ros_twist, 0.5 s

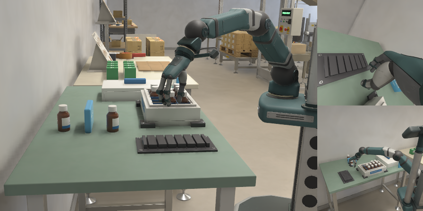R 388 651 119, 0 0 -100, 47 88 0, 37, tips 15 21 125, 21 72 126, 4 73 126. Base. Camera 84 1718 393, 30 -92 -26, -95 -32 2

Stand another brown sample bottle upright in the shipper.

twist: {linear: {x: 0.002, y: -0.002, z: -0.001}, angular: {x: 0.00, y: 0.00, z: 0.00}}
gripper: {position: 0.037}
thumb: {thumb_x: 0.000, thumb_y: 0.000, thumb_z: 0.000}
index: {index_x: 0.000, index_y: 0.000, index_z: 0.000}
middle: {middle_x: 0.000, middle_y: 0.000, middle_z: 0.000}
cmd_vel: {linear: {x: 0.123, y: 0.002}, angular: {z: 0.045}}
